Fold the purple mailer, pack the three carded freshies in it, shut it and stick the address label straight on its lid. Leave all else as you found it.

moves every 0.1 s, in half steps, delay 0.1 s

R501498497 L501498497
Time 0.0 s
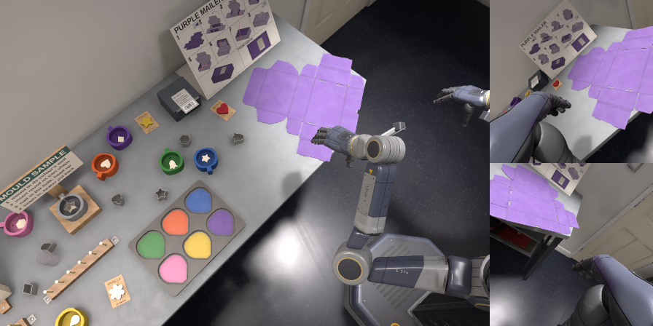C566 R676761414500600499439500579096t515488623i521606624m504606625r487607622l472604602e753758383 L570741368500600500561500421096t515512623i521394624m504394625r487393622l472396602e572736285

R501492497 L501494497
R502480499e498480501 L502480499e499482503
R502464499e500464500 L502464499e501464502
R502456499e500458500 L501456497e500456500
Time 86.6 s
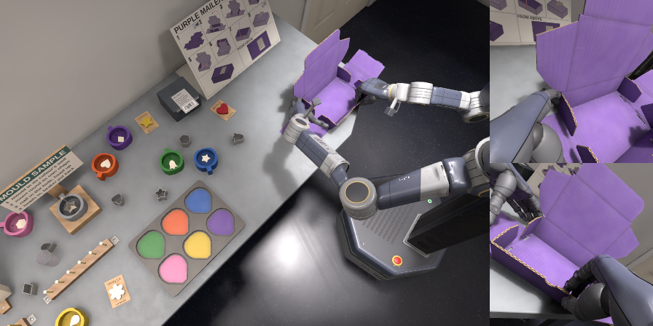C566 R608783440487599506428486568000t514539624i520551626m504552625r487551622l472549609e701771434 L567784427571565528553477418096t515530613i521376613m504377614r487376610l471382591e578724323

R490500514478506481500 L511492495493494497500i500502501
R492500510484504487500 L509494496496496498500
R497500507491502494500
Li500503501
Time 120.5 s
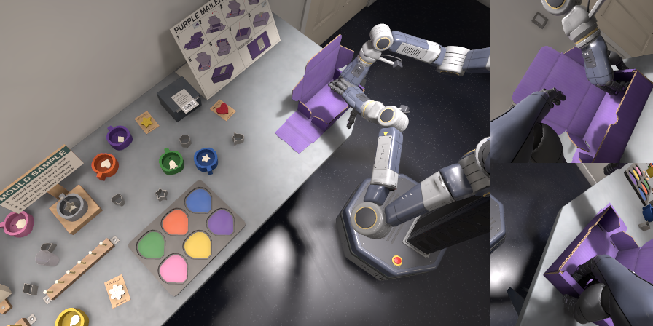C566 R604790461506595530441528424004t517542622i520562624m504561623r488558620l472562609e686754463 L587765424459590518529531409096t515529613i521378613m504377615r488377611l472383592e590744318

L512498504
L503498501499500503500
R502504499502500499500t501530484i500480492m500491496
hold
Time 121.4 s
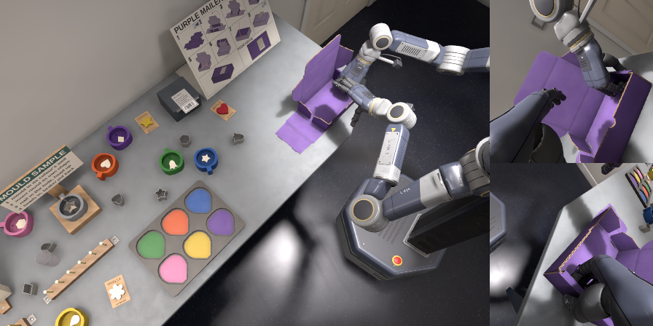C566 R604789461506595530442527423004t517542622i521562624m504560623r488557619l472562609e686754464 L588765424456588516529531409096t515529613i521378613m504377615r488377611l472383592e591745320

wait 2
Li500500501m500501500
Lt499497503i498504504m500514503r500507503l499498498
Rt500530483m501491495 Lt500492506i496510507m500551497r500536506l500516510
Lt501487508i495514509m501568477r501574484l504552511
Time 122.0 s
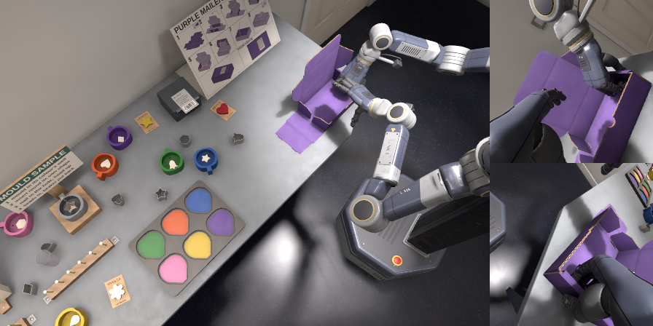C566 R604789461506595530442527423004t517542622i521562624m504560623r488557619l472562609e686754464 L588765424456588516529531409096t515528615i520379616m504386617r488381613l472383592e591745320

Lt502486507i496513507m502560457r502571459l507575486
Lt501490505r503543451l506559459
Lt499495502r501512469
Lm500502494r501502491l501504480
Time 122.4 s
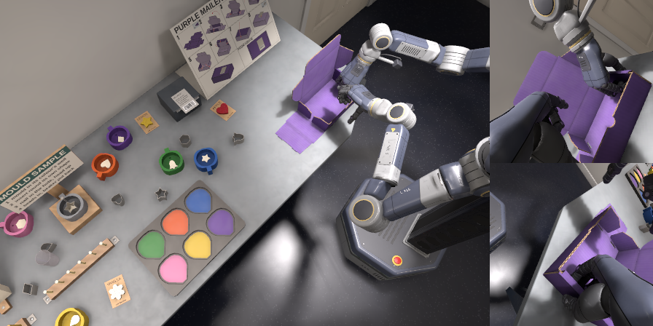C566 R604789461506595530442527423004t517542622i522562624m505560623r489557619l472562609e686754464 L588765424456588516529531409074t516514623i515394623m506455578r490459573l478461573e591745320

Lr500500498l501500496
L506502501500502500500t500491502i500507502r500500498l501499496
L514506503500504500500t500488502i500511502
Rt499530484 L527512508500506500500t500492501i500508501
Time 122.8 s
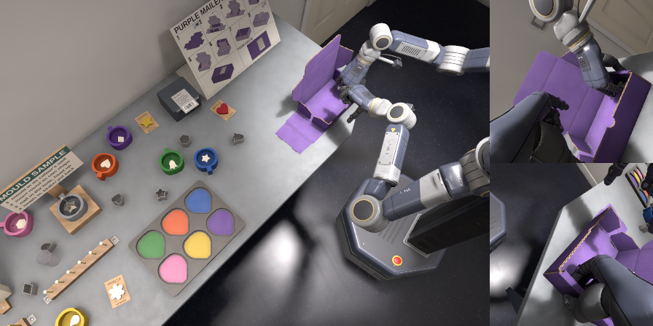C566 R604789461506595530442527423004t517542622i522562624m505560623r489557619l472562609e686754464 L590766424456588517528531409062t515505625i515401625m506456574r490460567l479461561e591745320

L546522515500510500500t500496500i500505500l500500499e504510514
L555528521500512500500t500498500i500504500e507512522
L555528528500510500500t500497500e509518532
L550526536500508500500t500497500i500504500e512520543
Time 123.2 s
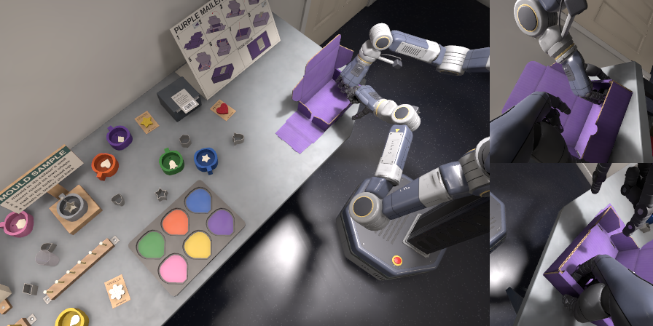C566 R604789461506595530442527423004t517542623i522562624m505560622r489557619l472562609e686754464 L599770428458588520521531407054t515501625i515407626m506456574r490460566l479461560e593748325

L543522539t500483501i500517501m500500498r500500498l500500498e512518547
L537518541t500499500i500502500m501500500r501500500l500500499e513516549
L534516540i500496499e513514549
L529514536m500500501r500500501l501500501e512510543
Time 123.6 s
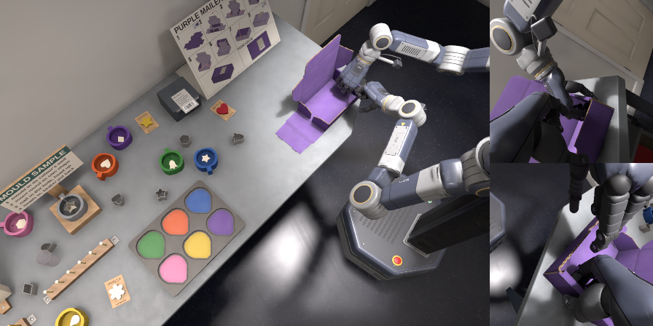C566 R604789461506595530442527423004t517542623i522562624m505560622r489557619l472562609e686754464 L608775437458588520519531407042t515493625i515416626m506456574r490460565l478461559e596752336

L520512527
L514506517
hold
hold
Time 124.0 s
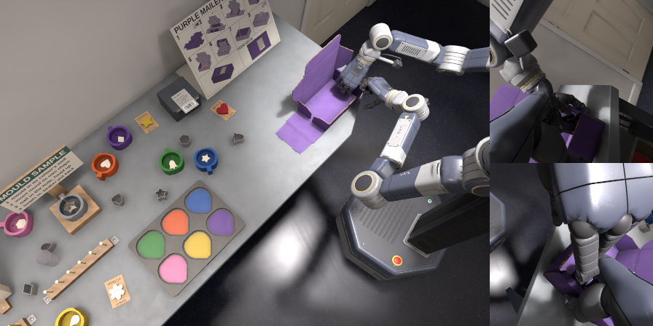C566 R604789461505595530442527423004t517542623i522562624m505560622r489557619l472562609e686754464 L612777443458588520519531407051t515498625i515408625m506456574r490460566l479461560e597753341

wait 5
Rt498529484m500490495
L500498500
hold
hold
L502508499
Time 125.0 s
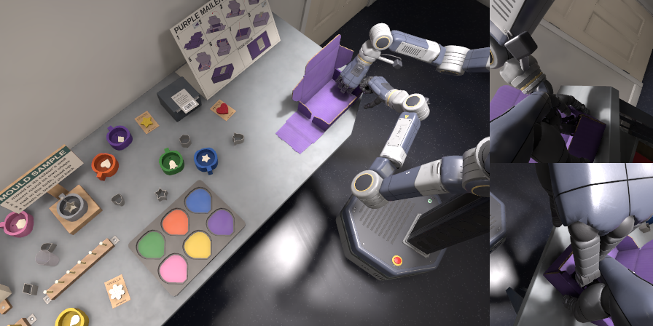C566 R604789461506595530442527423004t516542623i522562624m504560622r489557619l472562609e686754464 L612777443458588521519531407051t515498625i515408625m506456574r490460566l479461560e597753341

Rt497523489i499484494m501491496r500499500 L502516499
Rt496516493i499488496m501493497r499501500 L502518499
Rt496510496i499493498m500496498r499501501 L501516497
Rt497506498i500495499m500499500r500502501 L501514497
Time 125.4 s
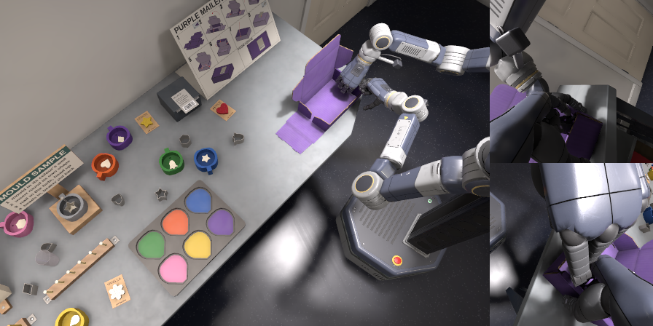C566 R604789461506595530442527423005t516541623i521562624m505560622r488558620l472562609e686754464 L612780443458588521519531407051t515498625i515407625m506456574r490460566l479461560e598754340

Rt498504498i500497499m500501500r500502501 L501518497i501502501
Rt499503499i500498500m500502502 L499520498
Rt499502499i500498500 L498522497i502505502
Rt500501500i500499500m500501501r500501501 L498526497i503508502
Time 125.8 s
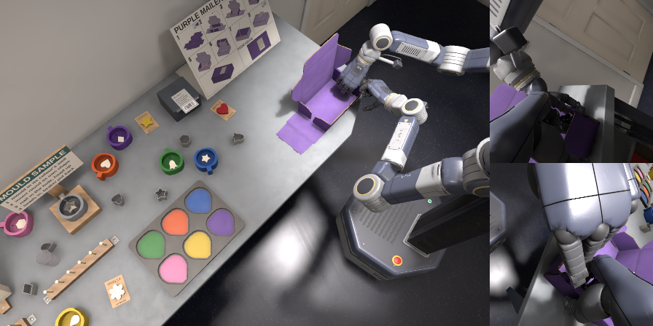C566 R604790461506595530442528423008t514540623i521563625m505562624r488560621l472562609e686754464 L612781443457588523518533407054t515498625i513403624m506456574r490460566l479461560e599755338

Rt500502499i500498499l500499500 L498528497i504510502
L498530497i505513503
Rt501502500m499500501 L496534498i506515503
Ri500498500 L496536498i507518503
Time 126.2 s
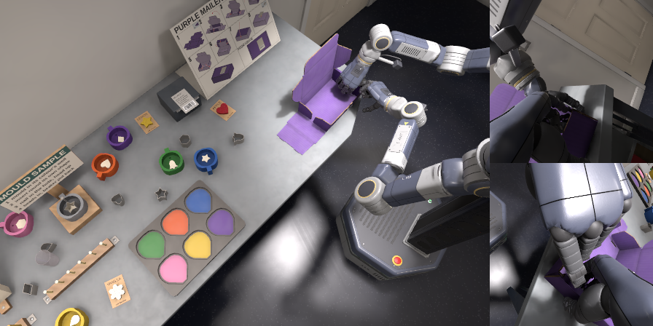C566 R604790461506595530442528423009t514539623i521563625m505562624r488561622l472561609e686754464 L612783442457587525518535408056t515498625i511398623m506456574r490460566l479461560e600756337

Ri500499500 L497538495i508521504
L497538495i508525504
Rt501503499i500498500l500499500 L496538498i509528504e495496511
Li509531504e493494514
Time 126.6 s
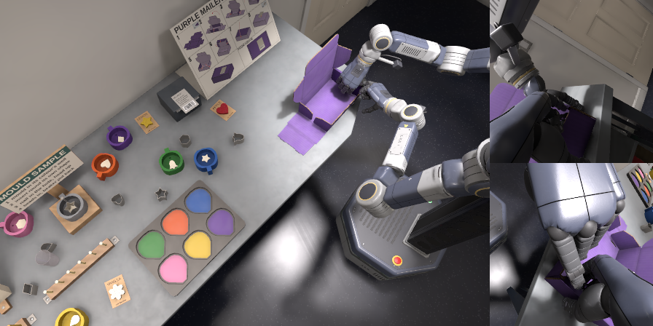C566 R604790460506595530442528423009t514538624i521563625m504562625r488561622l472561609e686754464 L612784442457586527518538409057t515498625i510395622m506456574r490460566l479461560e601756336

L496536498i510534504
Rt502503499 Li510536503
Li510538502
Li510540502
